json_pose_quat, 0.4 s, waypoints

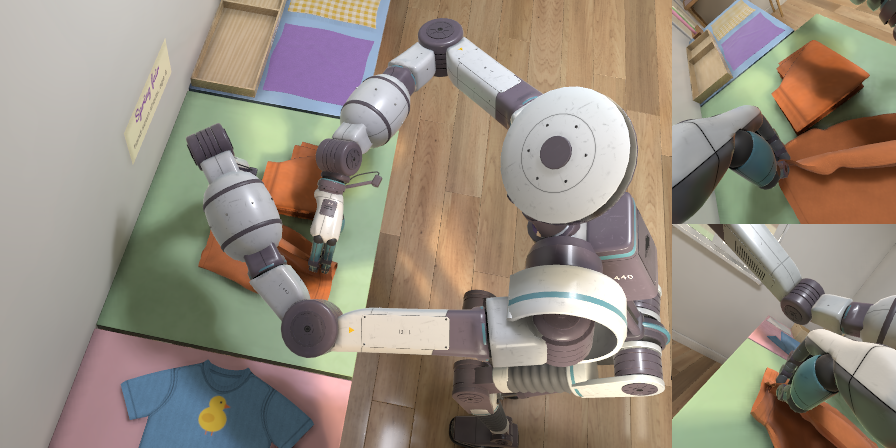R 583 32 822, 2 41 -91, 7 91 41, 0, tips 22 52 151, 30 70 154, 6 70 154. L 832 -68 835, 2 38 -92, 7 92 38, 0, tips 18 -52 151, 26 -69 154, 6 -68 153. Base. Camera 481 874 2389, 5 -52 -85, -98 -19 6
{"right": {"position": [0.583, 0.032, 0.822], "rotation": [0.001, 0.034, 0.977, 0.210], "gripper": 0.000, "thumb": [0.022, 0.052, 0.151], "index": [0.030, 0.070, 0.154], "middle": [0.006, 0.070, 0.154]}, "left": {"position": [0.832, -0.068, 0.835], "rotation": [0.004, 0.037, 0.980, 0.195], "gripper": 0.000, "thumb": [0.018, -0.052, 0.151], "index": [0.026, -0.069, 0.154], "middle": [0.006, -0.068, 0.153]}, "base": [0.000, 0.000, 0.000]}

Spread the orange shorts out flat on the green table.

{"right": {"position": [0.583, 0.021, 0.808], "rotation": [0.005, 0.033, 0.972, 0.235], "thumb": [0.025, 0.074, 0.141], "index": [0.029, 0.052, 0.147], "middle": [0.006, 0.062, 0.150]}, "left": {"position": [0.828, -0.085, 0.815], "rotation": [0.006, 0.036, 0.973, 0.226], "thumb": [0.024, -0.074, 0.142], "index": [0.029, -0.048, 0.145], "middle": [0.007, -0.062, 0.150]}}
